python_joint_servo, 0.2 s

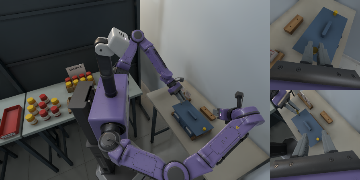R joints 93 31 115 67 80 105 -79, 608 -82 312, 4 67 -74, 100 -6 0, 38. L joints 152 48 14 130 30 5 80, 507 157 139, 57 -54 -62, -69 -72 0, 16. Torso joints 737. Base. Camera 202 -537 934, -3 71 -70, 100 1 -3
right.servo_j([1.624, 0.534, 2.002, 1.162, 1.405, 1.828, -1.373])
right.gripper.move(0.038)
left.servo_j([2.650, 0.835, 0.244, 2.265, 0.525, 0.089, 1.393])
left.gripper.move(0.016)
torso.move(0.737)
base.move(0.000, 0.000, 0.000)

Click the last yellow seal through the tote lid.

left.servo_j([2.620, 0.855, 0.257, 2.262, 0.505, 0.106, 1.379])
left.gripper.move(0.000)
